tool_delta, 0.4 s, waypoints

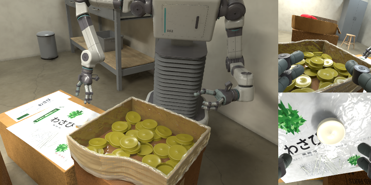R -315 621 1117, -23 95 -20, 67 0 -75, 96, tips 0 -57 146, 12 56 146, -12 56 146. L 287 493 879, -96 0 -28, -27 -14 95, 61, tips 0 40 146, 12 -38 147, -12 -38 147. Camera 1122, 1 46 89, 100 -1 0

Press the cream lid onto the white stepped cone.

done
